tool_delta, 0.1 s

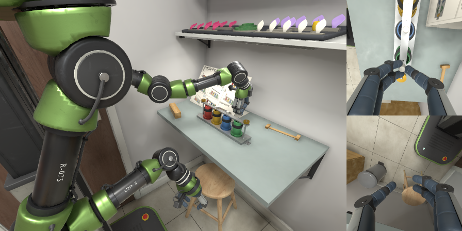R 27 624 369, 10 99 3, -87 8 48, 34, tips 0 -26 146, 12 25 146, -12 25 147. L 318 461 757, 0 100 0, 84 0 53, 1, tips 0 9 145, 12 -12 146, -12 -6 146. Base. Camera 1484, -4 52 85, 100 8 0

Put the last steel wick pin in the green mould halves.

R500500500500500500499t500500500i500500500m500500500 L500501514500499500499t500493497i500511495m500502499 B500500500
